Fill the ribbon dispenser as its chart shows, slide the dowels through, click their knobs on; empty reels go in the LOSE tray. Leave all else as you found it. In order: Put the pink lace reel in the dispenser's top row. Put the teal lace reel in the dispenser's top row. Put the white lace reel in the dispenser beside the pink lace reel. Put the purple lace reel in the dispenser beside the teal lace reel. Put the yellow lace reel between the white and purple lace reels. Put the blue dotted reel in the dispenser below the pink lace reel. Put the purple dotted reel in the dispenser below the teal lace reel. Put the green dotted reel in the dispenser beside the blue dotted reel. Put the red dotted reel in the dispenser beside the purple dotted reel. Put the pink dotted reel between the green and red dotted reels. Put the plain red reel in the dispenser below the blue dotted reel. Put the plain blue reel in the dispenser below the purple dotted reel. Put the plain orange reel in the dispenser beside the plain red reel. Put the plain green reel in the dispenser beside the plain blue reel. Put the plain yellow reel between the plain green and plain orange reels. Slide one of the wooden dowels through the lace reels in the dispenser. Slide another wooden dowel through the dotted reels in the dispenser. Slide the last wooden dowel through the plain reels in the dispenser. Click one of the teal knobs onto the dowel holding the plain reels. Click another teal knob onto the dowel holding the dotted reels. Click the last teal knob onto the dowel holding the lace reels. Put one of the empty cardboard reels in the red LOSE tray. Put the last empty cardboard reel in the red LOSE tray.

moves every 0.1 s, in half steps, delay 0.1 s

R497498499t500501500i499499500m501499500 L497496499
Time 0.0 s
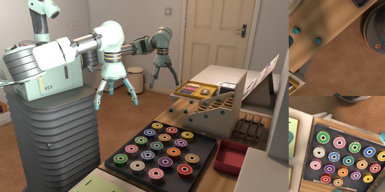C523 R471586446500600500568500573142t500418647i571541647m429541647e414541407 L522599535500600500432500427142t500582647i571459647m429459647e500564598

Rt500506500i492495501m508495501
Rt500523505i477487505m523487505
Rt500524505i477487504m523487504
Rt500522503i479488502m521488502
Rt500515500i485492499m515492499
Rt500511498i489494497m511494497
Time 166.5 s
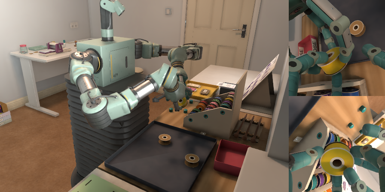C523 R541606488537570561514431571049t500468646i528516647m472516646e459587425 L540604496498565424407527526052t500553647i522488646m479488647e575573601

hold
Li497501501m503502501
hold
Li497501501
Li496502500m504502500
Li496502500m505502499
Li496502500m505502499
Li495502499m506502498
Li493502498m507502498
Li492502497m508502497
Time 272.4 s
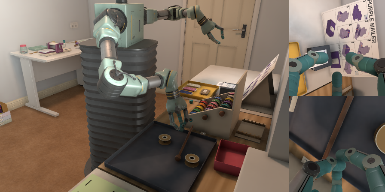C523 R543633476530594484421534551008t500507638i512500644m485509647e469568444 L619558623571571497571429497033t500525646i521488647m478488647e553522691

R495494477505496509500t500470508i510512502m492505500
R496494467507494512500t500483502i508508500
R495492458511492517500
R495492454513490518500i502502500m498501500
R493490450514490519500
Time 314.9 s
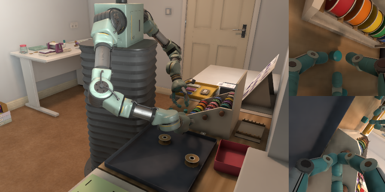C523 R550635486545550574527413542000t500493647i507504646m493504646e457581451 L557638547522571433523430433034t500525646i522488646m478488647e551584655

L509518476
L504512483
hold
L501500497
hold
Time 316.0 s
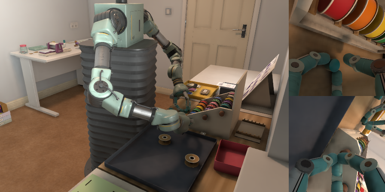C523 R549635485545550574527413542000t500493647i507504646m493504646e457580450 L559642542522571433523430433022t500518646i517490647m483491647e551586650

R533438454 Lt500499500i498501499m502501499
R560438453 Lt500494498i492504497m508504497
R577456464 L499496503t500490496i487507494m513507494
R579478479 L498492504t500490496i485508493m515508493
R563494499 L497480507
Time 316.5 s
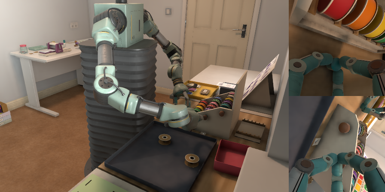C523 R558625476545550574526413542000t500493647i507504646m493504646e463576448 L559642542522571433523430433014t500512644i516494646m485494646e551586650

R541500510499500498500 L497464511498498501500t500497499i486504494
R520502513 L506448517499492510500m514504493
L517438524498482523500m514503493
L538436531495468541500i486504493
L559438534494454558500
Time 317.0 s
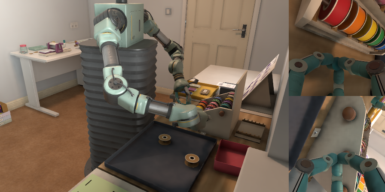C523 R565626477546550574526413543000t500493647i507504646m493504646e472578450 L560634544521572434531431435013t500511644i516494646m485495646e553583652

L575442538492444571500
L584444540493436580500
L586444541492434582500e533436527
L588444540492432585500i485503493
L588446540490432586500m515502493
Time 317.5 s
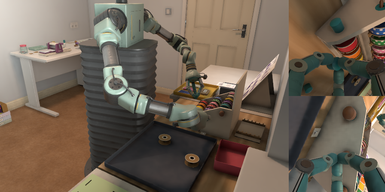C523 R565626477546550574526413543000t500493647i507504646m493504646e472578450 L575623552510577437582457461013t500511644i516494646m485495646e560571658

L590450536490432586500
L591466526490430586500
L593486513491430588500
L596510495492428590500
L595528483492428590500
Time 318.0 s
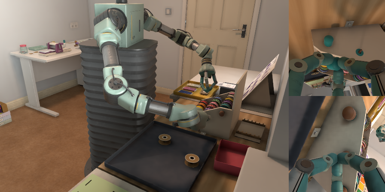C523 R565626477546550574526413543000t500493647i507504646m493504646e472578450 L593617557495574433599513508012t500511644i516494646m485495646e565562660

L585536471491432583500
L571538466491440574500
L544530461494454555500
L518520461497470537500i485503493
L500508465498482520500m515502493
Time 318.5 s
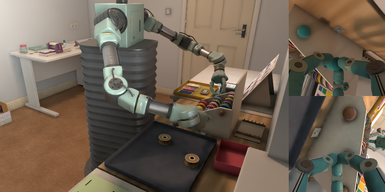C523 R565626477546550574526413543000t500493647i507504646m493504646e472578450 L608624551488566425569560542012t500511644i516494646m485495646e568566646

L490502473
hold
hold
L497498499i484502493
hold
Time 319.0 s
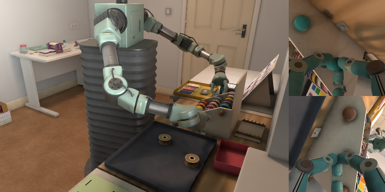C523 R565626477546550574526413543000t500493647i507504646m493504646e471578450 L607625546488565424562564545012t500511644i516494646m485495646e568568641

hold
hold
L496496500t500498499
R499498503 L494496499
R500498504 L492496495
R501498506 L493498493m516502493
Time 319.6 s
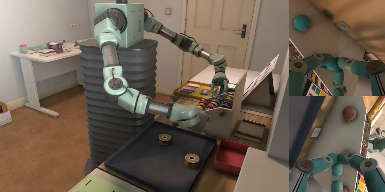C523 R565626477546550574526413543000t500493647i507504646m493504646e472578450 L607625546488565425563564545012t500510643i515493646m485494646e568568641

R503496508 L491496489
R503496508t500504498 L491496489
R503496508 L489496490
R503498508 L490496492
L491498494
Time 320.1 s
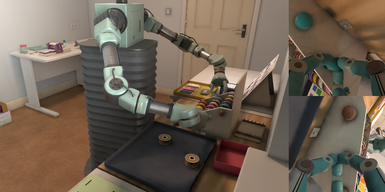C523 R566626478546550574526413543000t500493646i507504646m493504646e472578450 L606625544488565425563564545013t500510643i515493646m485494646e568568640

Lt500499499i484503492
hold
Lm516501493
L498496501i484503493
Lt500499500
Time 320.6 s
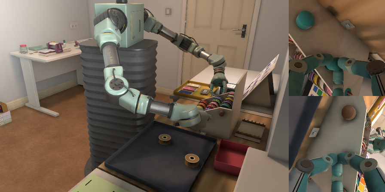C523 R566626479546550574526413543000t500493646i507504646m493504646e472578451 L605625543488565425563564545013t500510643i515494646m485494646e568568640

hold
R500496504 L497496499t500490495i474508484m526507484
R503494508 L496498498t500480487i463516470m537515470
R506494513 L494498494t500477484i459518463m541517463
R509492518 L489498490t500480485i459518463m541518462
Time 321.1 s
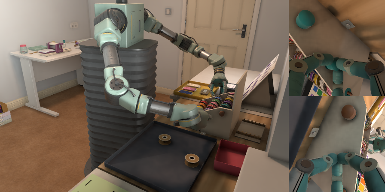C523 R566626479546550574526413543000t500493646i507504646m493504646e473578451 L605625543488565425563564545010t500507642i515494645m485494646e568568640

R511492521 L487498487t500485489i459517462m541518461
R514492527t500504498 L484500482t500486489i462518466m538519465
R517494532t500504498m503500499 L483504476t500488491
R519494535i497501499 L479504470498502501500t500489493i461515465
R519496535 L486512478t500500501i462505471m536510471
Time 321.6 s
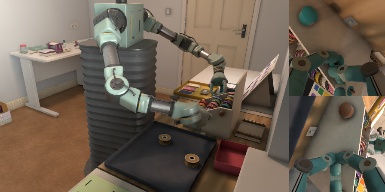C523 R567625480546551573526414543000t500491647i507500645m493500645e473578451 L604623541489564424563564545011t500491630i516508642m487503642e568568640

R520496537i497503500 L488514481t500505505i464499477m533507476
R520498537t500506497m502504500 L491516485t500528517i502477509m496491506
R502498503500500500500i497505501 L502500503500500500500t500529518i499476510m497491507
Rt500507497 Lt500531517i498474509m497489507
Rt500507497 Lt500531514i498485504m497488505
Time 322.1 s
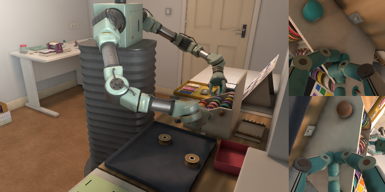C523 R568624481546552572527414544001t500488648i506497643m494497643e474578451 L603622540490564424563564545005t500496634i516502645m489500644e568568639

Ri498505501 Lt500527510i498488503m499491503
Lt500525509i497488502m498491503
Lt500524508i496487502
R504498510 Lt500523507
Rt500505498 L493508493t500513509i497496500m506500500
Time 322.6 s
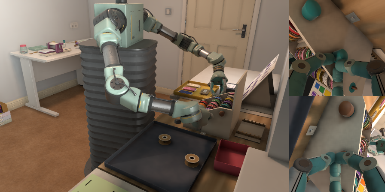C523 R568625480546552572527414544000t500490648i507500644m493500644e473578451 L604621541490564424563563546008t500507638i514494647m487494647e568567641

Ri498504501 L492504491t500511509i498499499m507503499
Rt500504497 L490500492t500515509i499500499m508504499
L489496490t500512507i497503498m504503497
L488492491t500507505i492506496m507504495
L489490493
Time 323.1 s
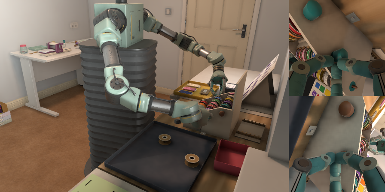C523 R568625480546552572527414544000t500490647i507500644m493500644e473578451 L604621541490564424562563546004t500510640i511493647m494496647e569566641

Ri499505500 L491490496
L495490503
Rt500504498 L499490510m504501498
Rm501503501 L504494518t500503502i494502498m505502498
Ri498503501 L505496520t500501501i493503497m507502497
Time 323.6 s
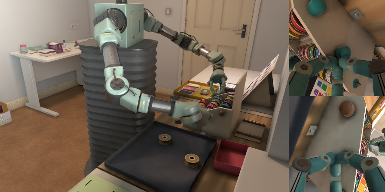C523 R568625480546551572527414544000t500490647i507501643m494501644e473578451 L603619541489564424563564545001t500513643i508497645m495499645e569565642

Lt500499500i492504496m508503496
L501496509t500497499i491504495m509503495
Lt500496498i490504494m510503494
Lt500500503i498499502m500498502
Li499499502
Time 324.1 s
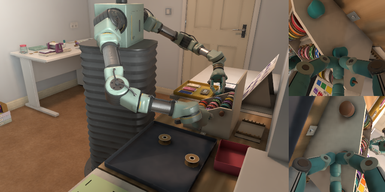C523 R568625480546551572527414544000t500490647i507501644m493501644e473578451 L603618543489564424562564545000t500513644i507498645m496501645e569565644

Lt500499502i498500501m500498501
Lt500496500i497501499
Lt500505500i509494499m489492500
Lt500512500i515491499m484489500
Lt500512500m486491500
hold
